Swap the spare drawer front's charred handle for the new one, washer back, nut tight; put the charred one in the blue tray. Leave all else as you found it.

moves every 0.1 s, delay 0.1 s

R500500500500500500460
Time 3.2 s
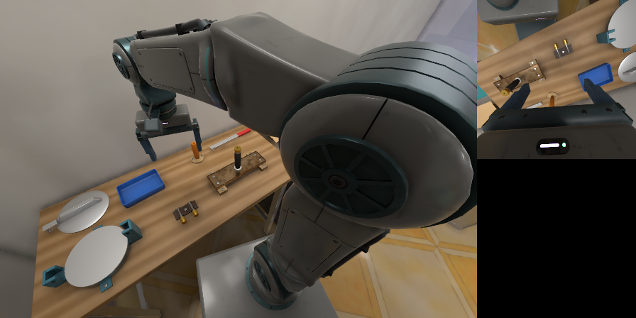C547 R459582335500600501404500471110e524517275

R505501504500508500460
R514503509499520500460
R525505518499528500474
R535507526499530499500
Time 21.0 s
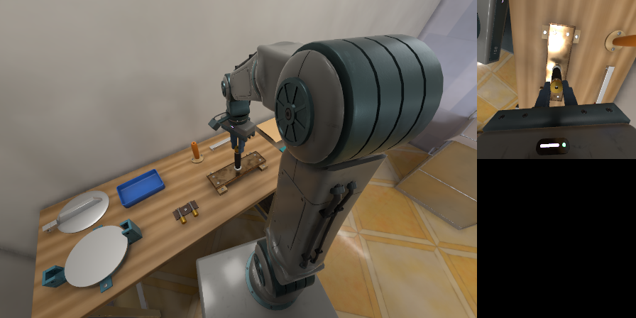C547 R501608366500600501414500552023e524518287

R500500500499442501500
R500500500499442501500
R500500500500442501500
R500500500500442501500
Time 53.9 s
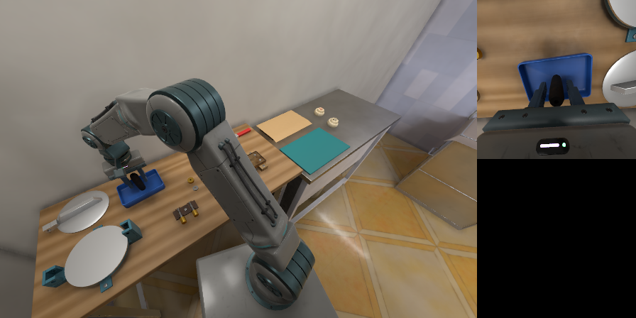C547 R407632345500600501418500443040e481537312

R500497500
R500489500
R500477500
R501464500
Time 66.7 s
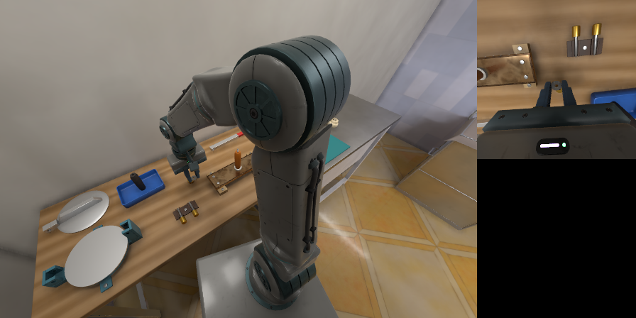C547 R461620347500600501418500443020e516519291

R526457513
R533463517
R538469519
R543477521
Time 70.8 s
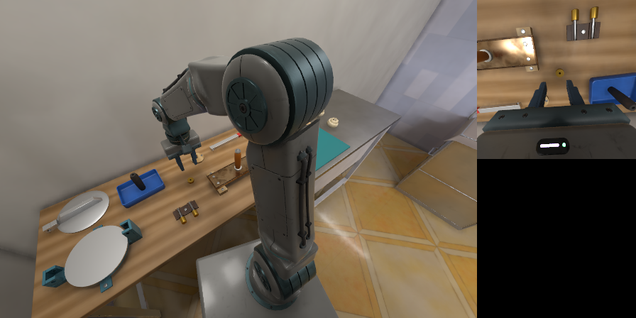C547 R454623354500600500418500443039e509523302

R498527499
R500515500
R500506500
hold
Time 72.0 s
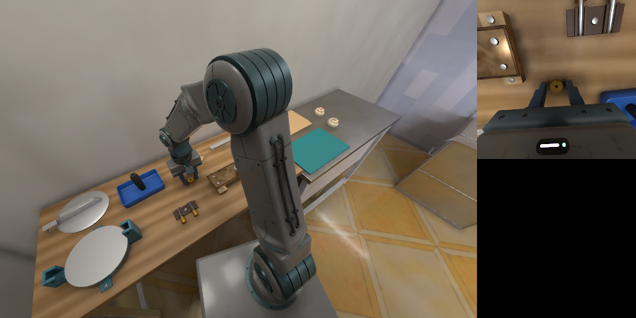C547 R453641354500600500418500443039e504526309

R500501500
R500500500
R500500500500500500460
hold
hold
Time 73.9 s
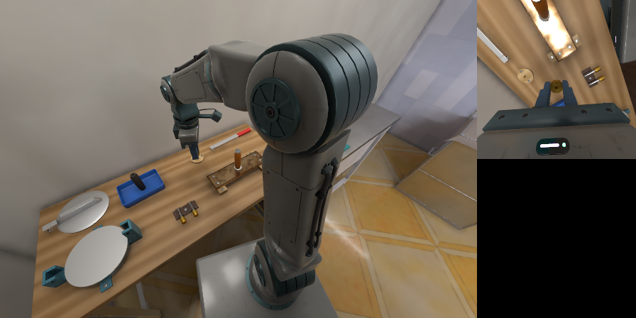C547 R469603358500600500531500405023e520518289

R551486513500450500500
R552492513500449500500
R550497513500449500500
R541505510500449500500
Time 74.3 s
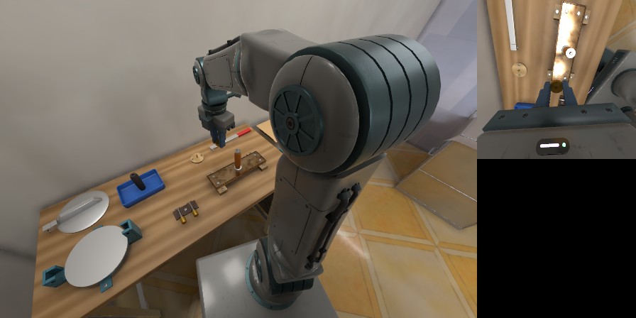C547 R490597363500600500586500449023e524517284

R529510507500452501500
R515514504500469500500
R507516502500488500500
R502515500
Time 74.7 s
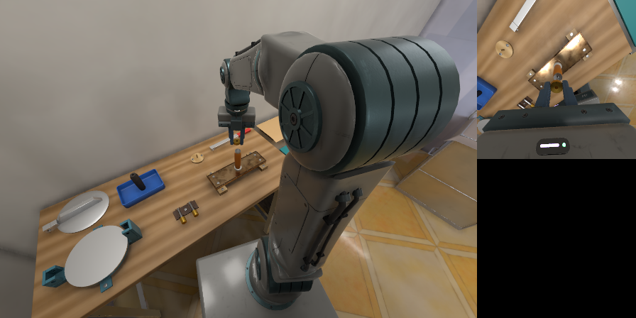C547 R500602366500600500600500500023e524518285

R500513499
R499511500
R499510500
R500506500
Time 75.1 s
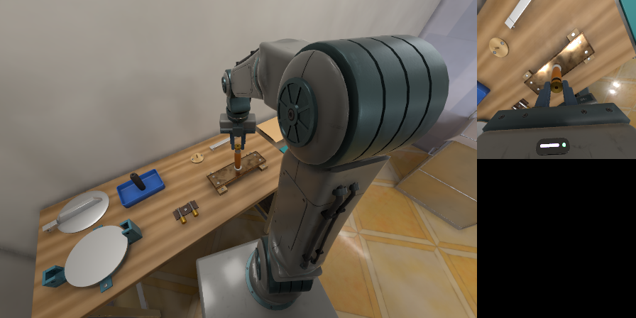C547 R501607366500600500600500501023e524518287

hold
R500501500
hold
R500501500500503500500
R500501500500522500500
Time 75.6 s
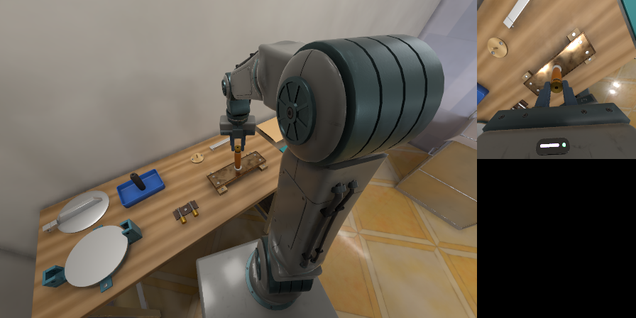C547 R501608366500600500600500500023e524518287

R500501500500544499500
R500501500500556499500
R500501500500558499500
R500501500500558499500
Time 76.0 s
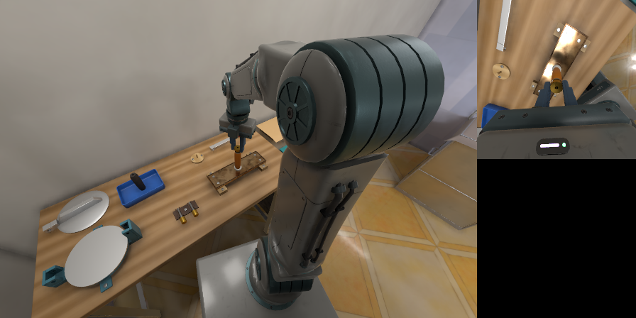C547 R501608366500600500582500443023e524518287

R500501500500558499500
R500501500499558499500
R500501500499558499500
R500501500499558499500
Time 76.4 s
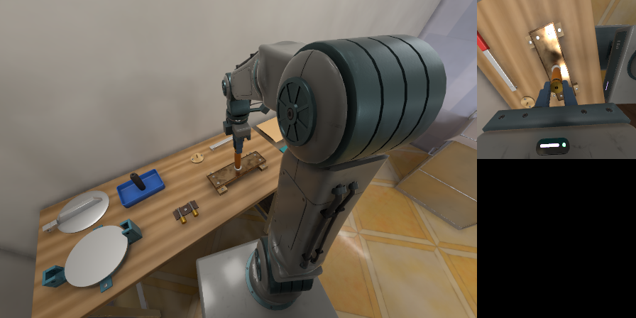C547 R501608366499600500515500401023e524518287

R500501500499559499500
R500501500499559499500
R500501500499558499500
R500501500499558499500
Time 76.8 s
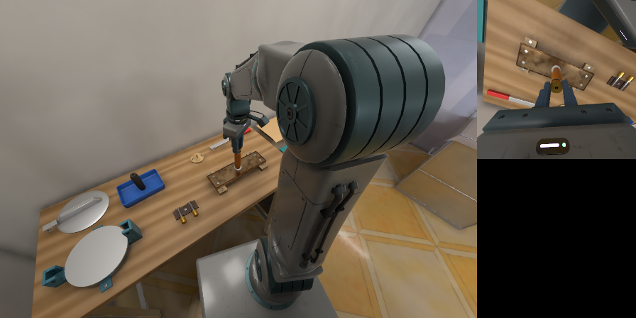C547 R501608366500600500437500422023e524518287

R500501500500558499500
R500501500500558499500
R500501500500558500500
R500501500500558500500
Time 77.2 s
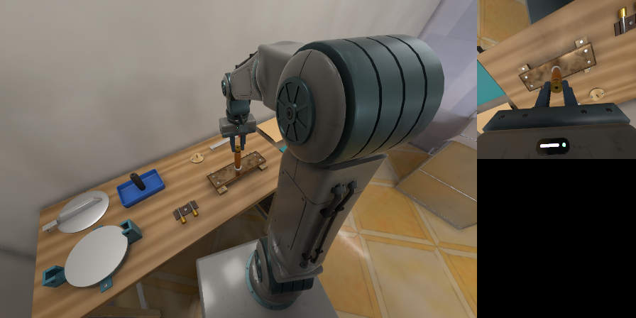C547 R501608366500600500400500493023e524518287

R500501500499559499500
R500501500499559499500
R500501500500558499500
R500501500500558499500
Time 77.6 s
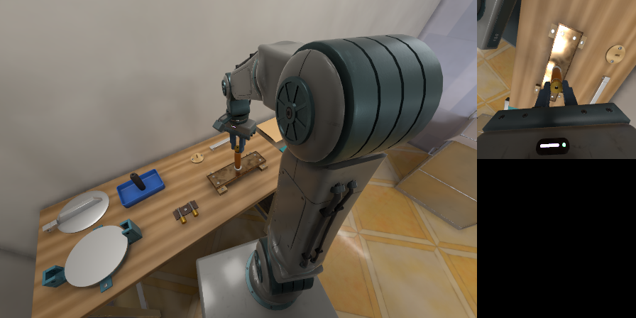C547 R501608366500600500427500568023e524518287

R500501500500558499500
R500501500500558499500
R500501500499558499500
R500501500499559499500
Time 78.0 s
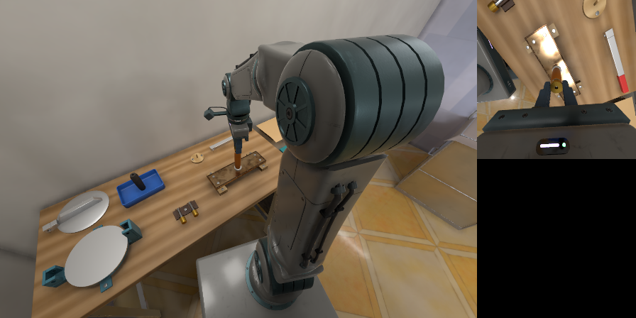C547 R501608366500600500500500600023e524518287

R500501500500559499500
R500501500500558499500
R500501500500550499517
R500501500500512500500
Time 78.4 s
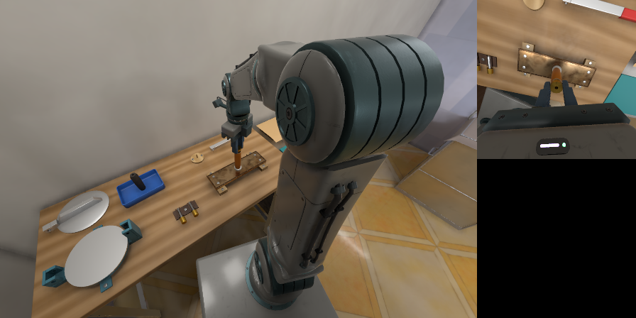C547 R501608366500600500573500568023e524518287

R500501500500471500500
R500500500500448500500
R500500500500443500500
R500500500500442501500
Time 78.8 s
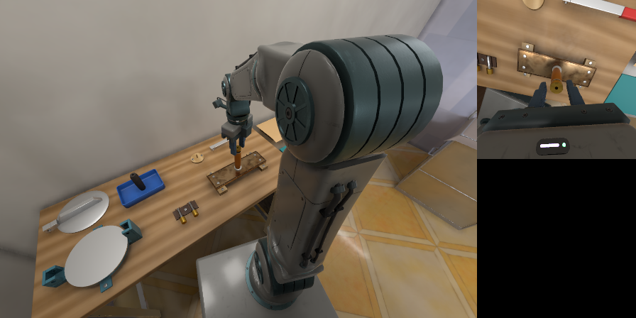C547 R501608366500600500541500591040e524518287

R500500500500442501500
R500500500500442501500
R500500500500442500500
R501500500500442500500
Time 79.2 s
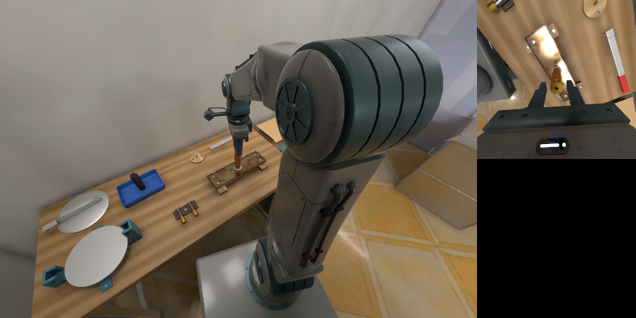C547 R501608366500600500460500592040e524518287

R500500500500442500500
R500500500500443501500
R500500500500443501500
R501499500500442500500
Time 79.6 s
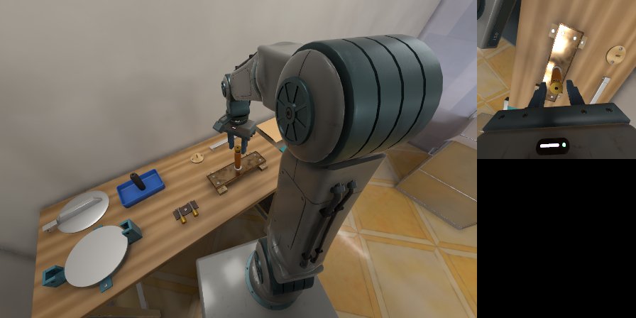C547 R501609366500600500406500533040e524518287

R500499500500442500500
R500500500500442500500
R500501500500442501500
R500500500500442501500
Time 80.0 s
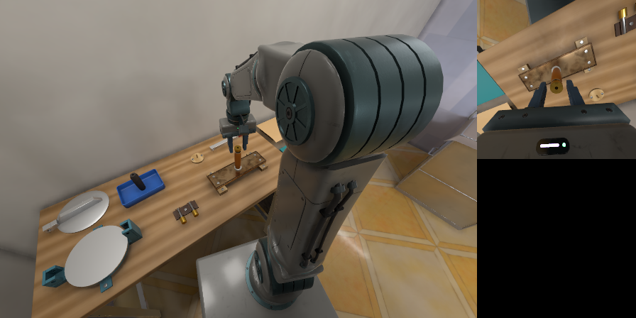C547 R501608366500600500412500452040e524518287

R500500500500442500500
R500500500500442500500
R500500500500443500500
R500500500500443501500
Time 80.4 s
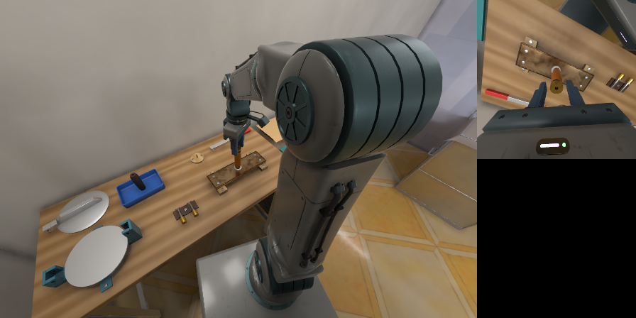C547 R501608366500600500476500403040e524518287

R500500500500442501500
R500500500500442501500
R500500500500442500500
R500500500500442500500
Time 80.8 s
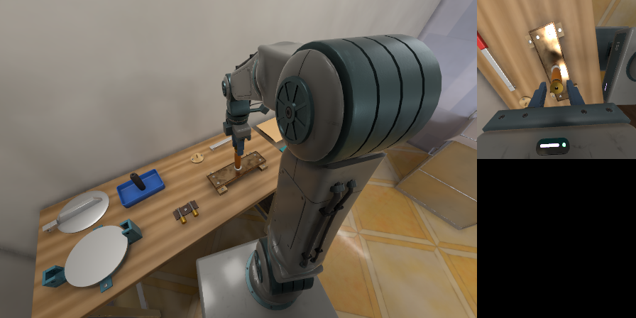C547 R501608366500600500555500416040e524518287

R500500500500442501500
R501499500500443501500
R501499500500447501500
R500500500500465501500
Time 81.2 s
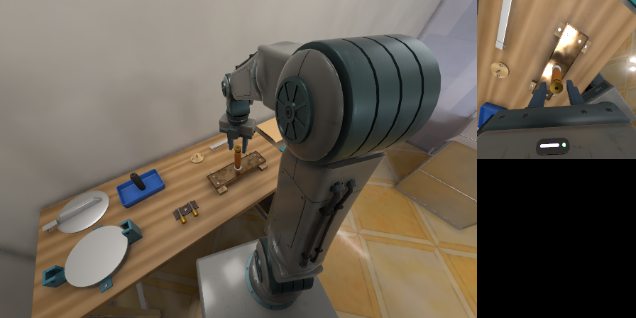C547 R501608366500600500599500483040e524518287

hold
R500500500500498500500
R500500500500500500460
hold
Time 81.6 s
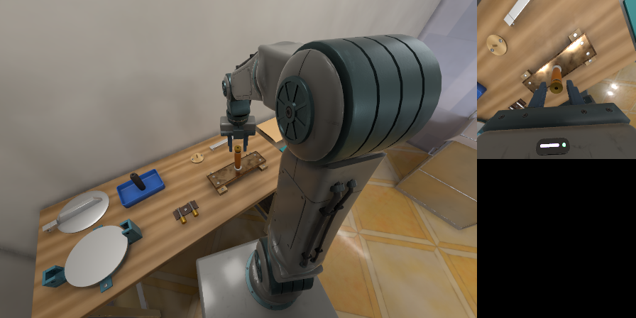C547 R501608366500600500600500504037e524518287

hold
hold
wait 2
R500500500500523499500
R500500500500546499500
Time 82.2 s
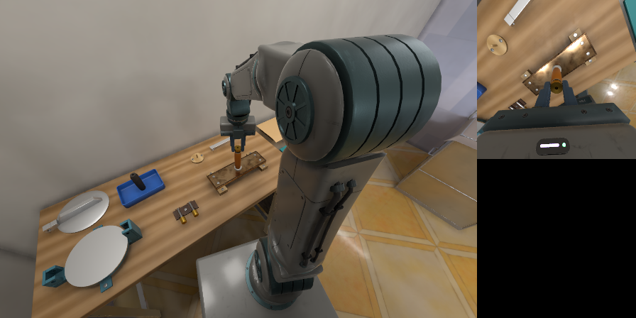C547 R501608366500600500600500502023e524518287

R500500500500557499500
R500500500500558499500
R500500500500558499500
R500500500500558499500
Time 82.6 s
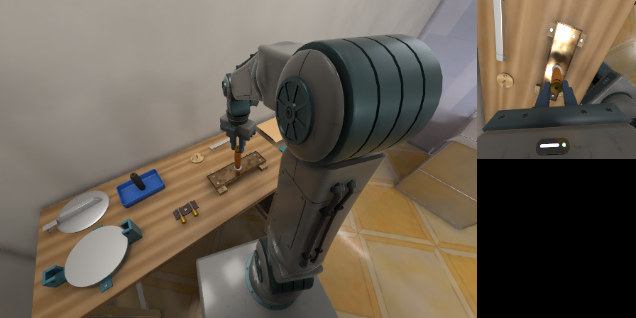C547 R501608366499600500571501429023e524518287

R500500500500558499500
R500500500499558499500
R500500500499557499500
R500500500499557499500
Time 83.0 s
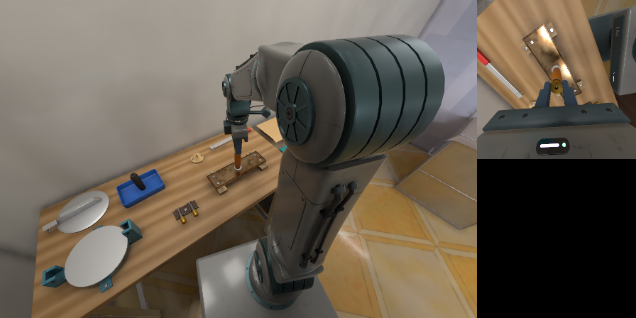C547 R501608366500600500496500400023e524518287

R500500500499558499500
R500500500499558499500
R500500500500558499500
R500500500500558499500
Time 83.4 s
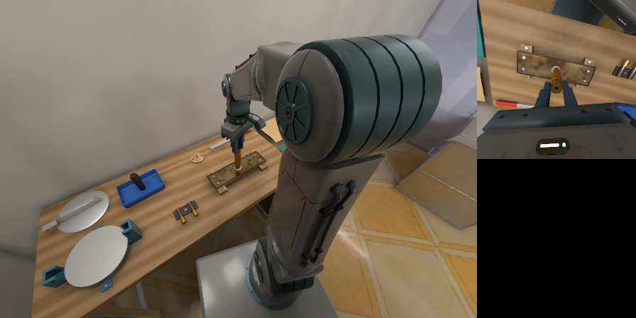C547 R501608366500600500424500435023e524518287

R500500500500558500500
R500500500500558499500
R500500500500558499500
R500500500500558499500
